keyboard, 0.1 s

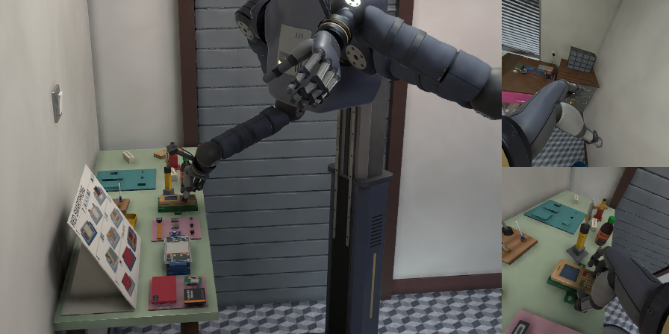R -214 837 1968, -36 93 -2, -9 -2 100, 33, tips 16 14 109, 15 80 110, 6 43 74, -10 41 65, -22 40 58. L 49 287 1167, -78 56 -27, -32 2 95, 96, tips 15 12 123, 21 -106 124, 4 -106 125, -13 -107 122, -28 -104 102. Base. Camera 872, 0 35 94, 100 0 0

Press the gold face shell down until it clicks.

R> l1 x1 thumb 1 2 0 index 1 -2 -1 ring 0 -1 1 little 0 -1 1
